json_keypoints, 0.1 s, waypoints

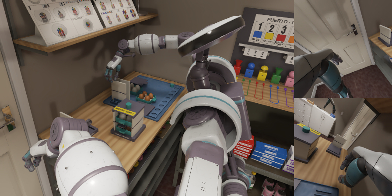R 722 -468 230, 4 9 -99, 38 92 10, 19, tips 22 38 153, 30 78 155, 6 78 154. L 547 417 305, 1 0 -100, -100 -1 -1, 119, tips 22 14 152, 30 -130 154, 6 -130 154. Base. Camera 99 837 931, 23 -83 -51, -95 -29 5
{"right": {"points": [716.7, -479.8, 349.0, 714.5, -486.6, 227.6, 729.5, -450.4, 231.7], "thumb": [21.6, 38.4, 152.9], "index": [29.9, 78.1, 155.1], "middle": [5.9, 78.2, 154.2]}, "left": {"points": [545.5, 416.9, 424.5, 477.4, 416.7, 303.7, 616.3, 417.5, 305.3], "thumb": [21.5, 13.6, 151.9], "index": [29.9, -129.6, 153.6], "middle": [5.8, -130.2, 154.5]}, "base": [0.0, 0.0, 0.000]}

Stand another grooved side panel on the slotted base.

{"right": {"points": [709.2, -542.3, 348.7, 708.2, -548.5, 227.3, 716.9, -510.3, 231.7], "thumb": [21.7, 38.2, 153.0], "middle": [6.3, 78.5, 153.7]}, "left": {"points": [547.9, 416.5, 423.8, 478.4, 416.5, 303.8, 617.4, 416.5, 303.8]}, "base": [0.2, -0.5, 0.000]}
